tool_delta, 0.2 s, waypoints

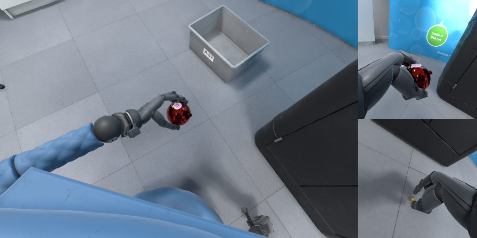R 342 933 -149, -15 99 -7, 97 16 17, 9, tips 17 28 124, 25 64 125, 6 44 75, -13 40 67. L -1 532 219, 80 59 -10, -24 16 -96, 71, tips 17 -7 123, 28 -93 125, 6 -95 124, -16 -89 121. Head 15 69. Camera 969, 0 93 36, 100 0 0

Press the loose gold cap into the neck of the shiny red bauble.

R497501498498493482500t500499500i500500500m500500500r500500500 L500500500500500500485t504463493i498524500m500514499r500500500 E499500
